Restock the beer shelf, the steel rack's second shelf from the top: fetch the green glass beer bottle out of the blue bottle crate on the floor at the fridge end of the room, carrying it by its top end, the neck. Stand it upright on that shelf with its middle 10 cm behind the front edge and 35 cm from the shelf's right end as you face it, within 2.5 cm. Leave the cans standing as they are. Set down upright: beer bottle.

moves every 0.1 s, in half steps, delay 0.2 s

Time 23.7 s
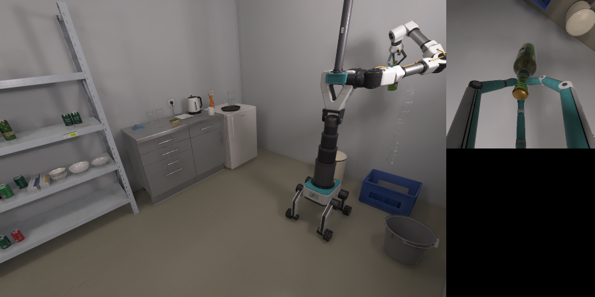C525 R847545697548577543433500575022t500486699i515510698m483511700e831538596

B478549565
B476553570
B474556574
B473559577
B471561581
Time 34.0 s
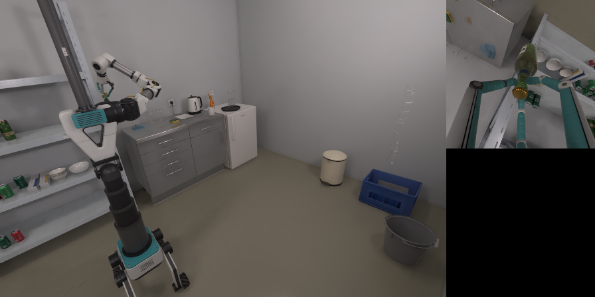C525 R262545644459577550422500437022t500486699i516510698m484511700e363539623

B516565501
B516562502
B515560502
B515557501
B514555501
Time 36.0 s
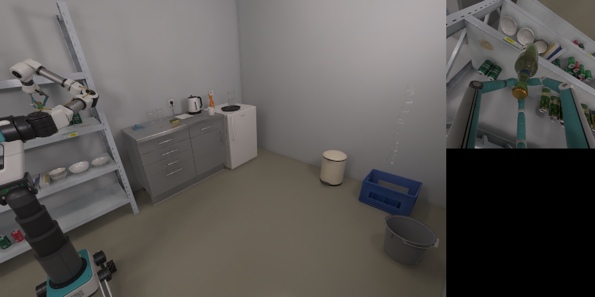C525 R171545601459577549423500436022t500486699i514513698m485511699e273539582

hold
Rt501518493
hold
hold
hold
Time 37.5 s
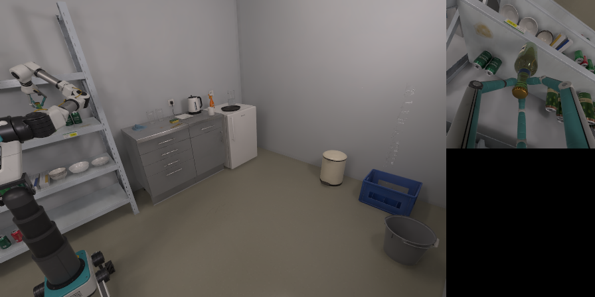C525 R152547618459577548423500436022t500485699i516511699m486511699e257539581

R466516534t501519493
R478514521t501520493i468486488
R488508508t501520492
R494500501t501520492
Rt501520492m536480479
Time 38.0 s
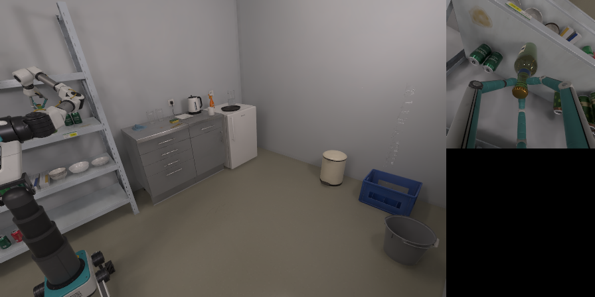C525 R142553629459577549423500436022t500485699i516511699m486511699e249540580

Rt501520493
Rt501520493
Rt502520492
R500500497501500498500t501510496i483493495m519490491
R498500499t500500501i500500501m500500501
R496498502t500499500i501501500m499501500
R493498505503500503500t500499500i501501500
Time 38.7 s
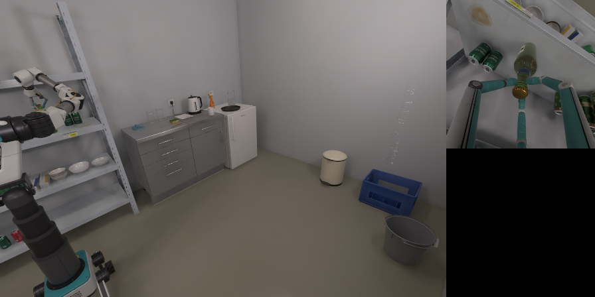C525 R142553630458577549423500436022t500485699i516511698m486511699e249541580

R488498511505502504500t500499499i501501500m500500499
R483496520508502506500
R476496529511500509500
R471496538512500510500
R466498544514500512500m501500499
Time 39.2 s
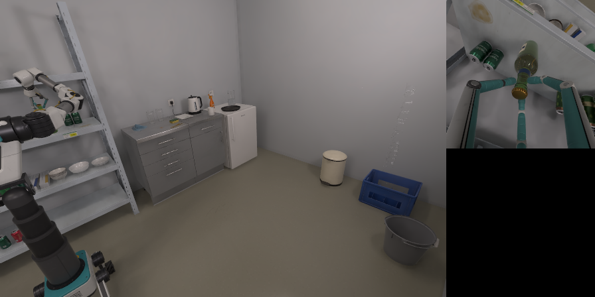C525 R140553632458575551423500436028t500482699i518512699m483513700e247541580

R465500549515500513500
R466504544515500513500i500499500m502500499
R469504537512500510500t500501500
R480504525509500508500m503499499
R488500511m503497499
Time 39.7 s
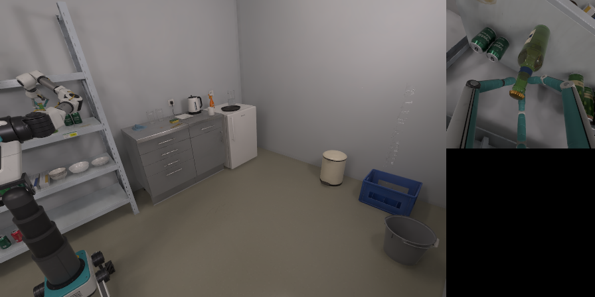C525 R133553642453567557423500436030t500481699i519513699m481514699e245543580

Rt500503500
Rt500502500i499497500m501495499
Rt500506498i493494498m505492498
Rt500510496i488491496m511490496
Ri489493497m511492497
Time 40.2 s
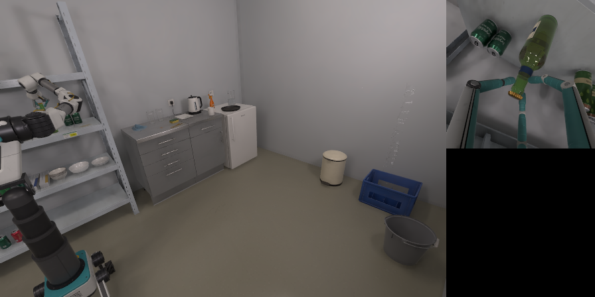C525 R130553645451563559423500436032t500480700i520513699m482515699e244544580

Ri489492497m511492496
R498496499t500513496i486489495m514490495
R500496500t500514496i484488495m515488494
hold
Rt500513496i486489495m512488495
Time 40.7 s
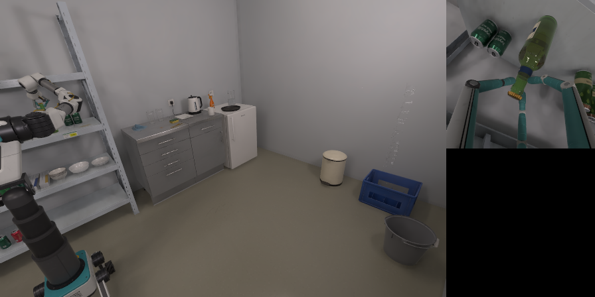C525 R130553646451564559423500436029t500481699i518513699m484514699e244544579

Rt500512497i491490497m509489496
Rt500510498i495492498m506490497
Rt500508498i498492499m504491498
Rt500506498i499495499m502494498
Rt500503499i499499499m501498499
Rt500500499i500501500m500501500
Rt500499500i501501500m499501500
Rt500498500i502501500m498500500
Rt500497500i503501500
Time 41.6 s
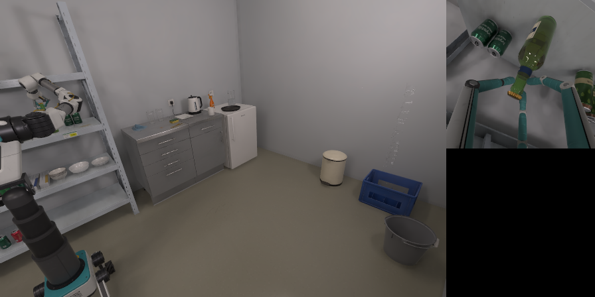C525 R130553646451563560423500436029t500479699i516513698m484516699e244544580

Rt500494501i506503501m494501500
Rt500489500i511505501m487502500
Rt500485500i515506501m480504500
Rt500488500m480504500
Rm493502500
Ri503501500m501500500
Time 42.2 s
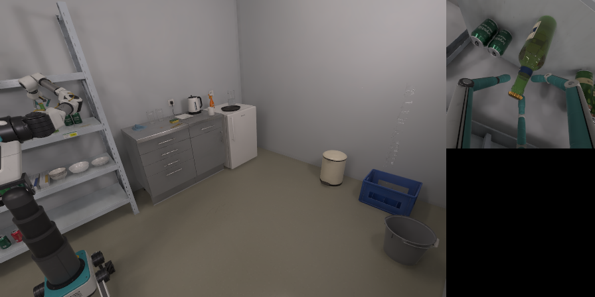C525 R130553646450563560423500436049t500469699i525517699m474518699e245545580

R501498493m504499500
R508492478
R519486461
R537482437m501500500
R554480420
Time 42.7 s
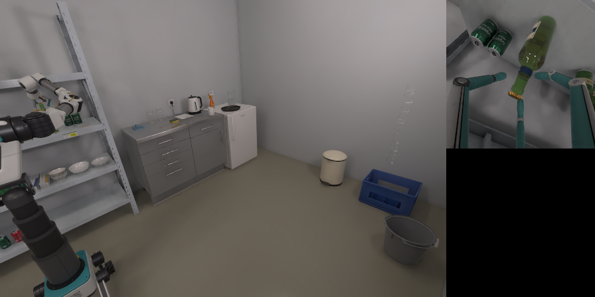C525 R131553646450563560423500436068t500460700i535520699m464520699e245545580

R567486407
R578490401e582502508
R581494396
R584496396
R583498397
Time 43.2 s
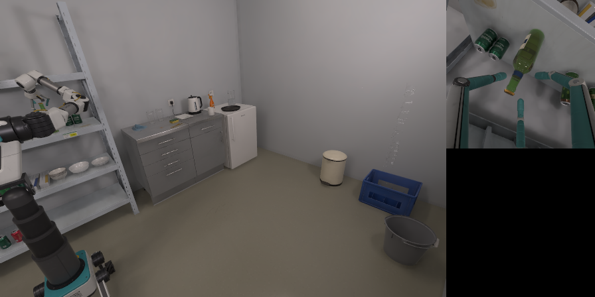C525 R141550631450563560423500436068t500460700i535520699m465520699e256545581

R580500400
R574500408
R564500420
R543500445
hold
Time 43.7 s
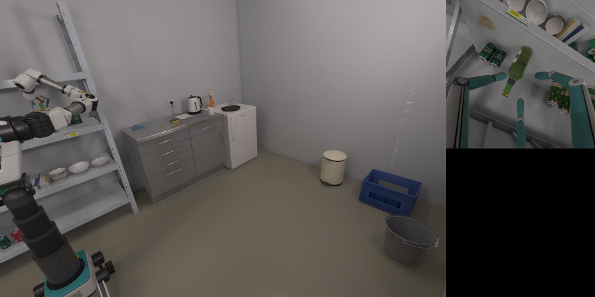C525 R158550611450562560423500436068t500460700i535520699m465520699e271546582

hold
R499498494
hold
hold
hold
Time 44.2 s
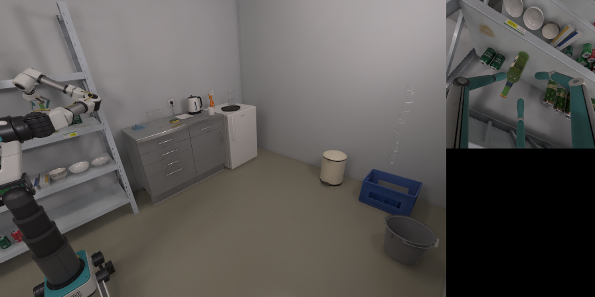C525 R163551605450563560423500436068t500460700i535520699m465520700e275546581

hold
hold
hold
hold
hold
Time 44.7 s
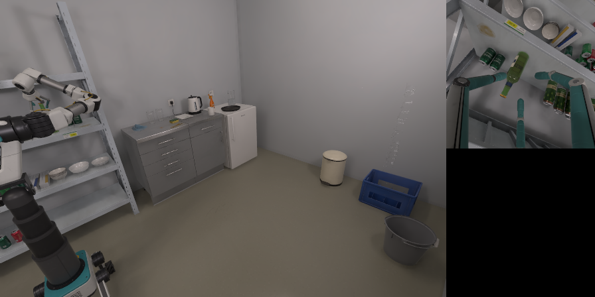C525 R163551605450563560423500436068t500460700i535520699m465520700e275546581

hold
hold
hold
hold
hold
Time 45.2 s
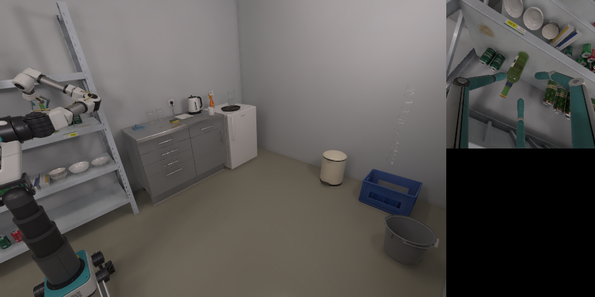C525 R163551605450563560423500436068t500460700i535520699m465520700e275546581

done
